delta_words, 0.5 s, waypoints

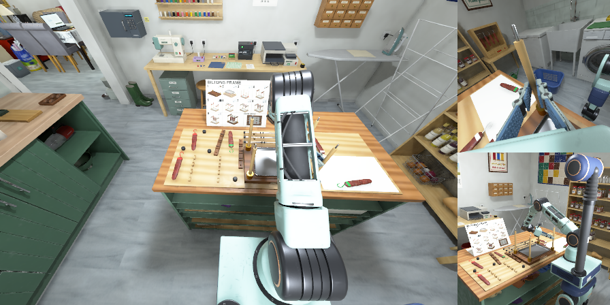R 405 541 409, 66 39 -64, -70 -1 -72, 14. Base. Camera 716, 0 76 65, 100 0 0

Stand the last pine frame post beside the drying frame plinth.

R down 13 close 14 B500500500
